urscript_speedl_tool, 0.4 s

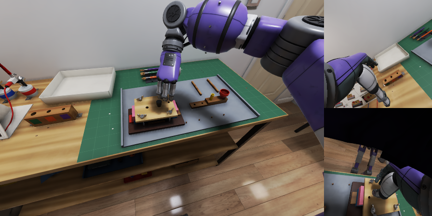R 31 276 314, -1 100 0, -26 0 -97, 21, tips 15 29 124, 21 65 125, 4 65 125, -13 66 122. L -433 92 201, 0 100 0, 24 0 -97, 96, tips 15 12 123, 21 -106 124, 4 -106 125, -13 -107 122. Base. Head -14 48. Camera 420, 0 74 67, 100 0 0

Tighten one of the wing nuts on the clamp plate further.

speedl(in_tool([0.031, 0.046, 0.001, -0.01, -0.02, -1.71]), a=5) # right
rq_move(198) # right
set_thumb([0.000, 0.000, 0.000]) # right
set_index([0.000, 0.000, 0.000]) # right
set_middle([0.000, 0.000, 0.000]) # right
set_ring([0.000, 0.000, 0.000]) # right
speedl(in_tool([0.000, 0.000, 0.000, 0.00, 0.00, 0.00]), a=5) # left
rq_move(0) # left
set_thumb([0.000, 0.000, 0.000]) # left
set_index([0.000, 0.000, 0.000]) # left
set_middle([0.000, 0.000, 0.000]) # left
set_ring([0.000, 0.000, 0.000]) # left
set_base([0.000, 0.000, 0.000])
set_head([0.00, 0.00])
